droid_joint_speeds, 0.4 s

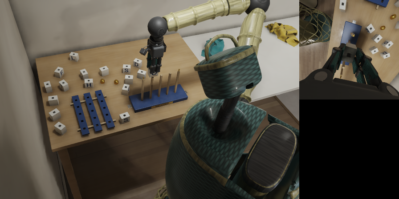R joints 154 57 46 131 -59 -81 2, 503 -251 261, 0 0 -100, 84 -54 0, 32. Torso joints 587. Base. Camera -58 623 1178, 36 -56 -75, -80 -60 6

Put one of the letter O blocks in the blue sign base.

[-0.02, 0.00, -0.02, 0.02, -0.03, 0.03, 0.01, 0.81, 0.000, 0.000, 0.000, 0.000]
